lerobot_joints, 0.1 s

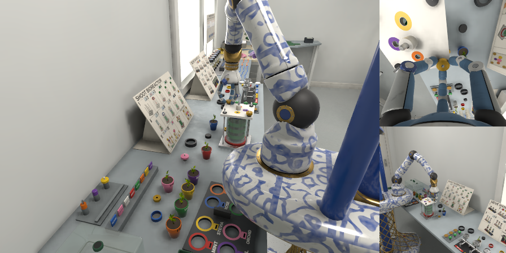R joints 22 33 -38 103 25 52 -42, 346 -357 197, 0 0 -100, 87 -50 0, 25, tips 0 -21 147, 18 12 147, -16 9 147. Torso joints 593. Base. Camera 60 607 602, 40 -78 -48, -89 -45 -2
{"j1.pos": 22.3, "j2.pos": 33.0, "j3.pos": -38.1, "j4.pos": 103.4, "j5.pos": 25.4, "j6.pos": 52.2, "j7.pos": -41.9, "grip.pos": 17, "thumb_x.pos": 0.0, "thumb_y.pos": -20.7, "thumb_z.pos": 146.9, "index_x.pos": 18.4, "index_y.pos": 11.7, "index_z.pos": 146.9, "middle_x.pos": -16.0, "middle_y.pos": 9.1, "middle_z.pos": 146.9, "t1.pos": 592.5, "forward.pos": 0.0, "left.pos": 0.0, "turn_left.pos": 0.0}

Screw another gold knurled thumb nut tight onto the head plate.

{"j1.pos": 22.2, "j2.pos": 32.9, "j3.pos": -38.1, "j4.pos": 103.5, "j5.pos": 25.4, "j6.pos": 52.2, "j7.pos": -42.1, "grip.pos": 5, "thumb_x.pos": 0.0, "thumb_y.pos": -12.4, "thumb_z.pos": 144.2, "index_x.pos": 9.7, "index_y.pos": 6.0, "index_z.pos": 143.3, "middle_x.pos": -8.7, "middle_y.pos": 4.9, "middle_z.pos": 143.1, "t1.pos": 592.5, "forward.pos": 0.0, "left.pos": -0.1, "turn_left.pos": 0.0}
